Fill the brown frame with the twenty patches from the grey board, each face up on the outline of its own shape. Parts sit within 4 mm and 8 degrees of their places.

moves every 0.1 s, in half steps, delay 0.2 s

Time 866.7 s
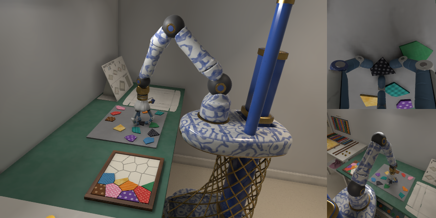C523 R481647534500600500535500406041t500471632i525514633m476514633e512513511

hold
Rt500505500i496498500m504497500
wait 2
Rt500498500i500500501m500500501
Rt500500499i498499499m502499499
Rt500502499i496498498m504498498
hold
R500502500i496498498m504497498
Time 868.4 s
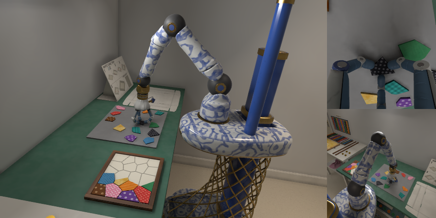C523 R481645534500600500533500406033t500475632i521512632m479512632e513512510

R484482428499562498500t500504498i496497498m505497498
R480486407499580498500i495497498m506497498
R478488396502590499500e506506398
R474490391502594499500e509512393
R474494391500594497500e512518399
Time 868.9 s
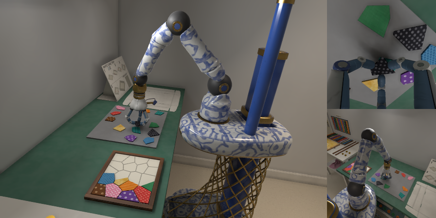C523 R477639515500600500478500402033t500475632i521512632m479512632e516509495

R477498391499594498500e516524403
R476500390500596500500
R476502390502596499500
R477506391500594497500
R475508393499594498500e523546418
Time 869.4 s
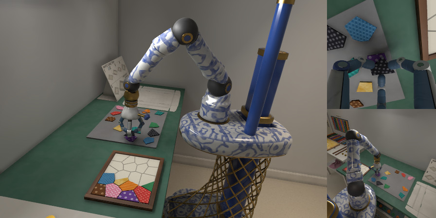C523 R470638485500600501409500458033t500475632i521512633m479512633e520515466

R477508394500596500500e525550421
R478510393500596500500e525554430
R477510394500594500500
R475510396502594499500
R477510404502588499500
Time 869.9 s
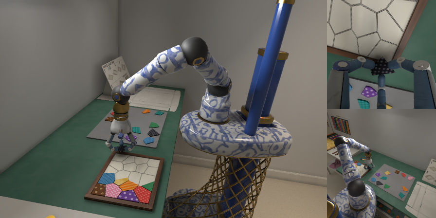C523 R463640455500600500411500546033t500475632i521512633m479512633e527528443

R481510415500578500500
R485508432498562501500e507544474
R487504451498546501500
R493504470500530500500
R496502485500516500500
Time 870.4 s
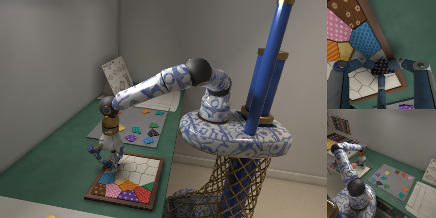C523 R457642431501600500464500593033t500475632i521512633m479512633e530543432

hold
hold
hold
R500500500
hold
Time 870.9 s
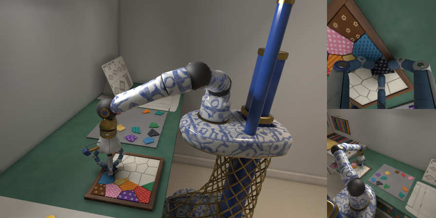C523 R456643428500600500474500597033t500475632i521512633m479512633e530546431

Rm505496497
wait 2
R501502504500502500500
R502506509
R501508507500502500500
R501508504
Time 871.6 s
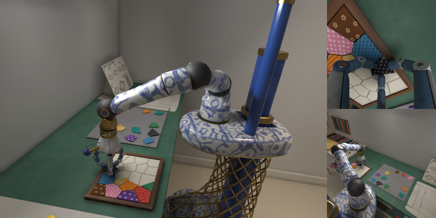C523 R456643428500600500474500597032t500475632i520512632m479512633e530546431

R501506502
hold
hold
hold
R499500498500498500500t500502499i498498499m503498499
R499500498500496500500t500499500i499500500m501500500
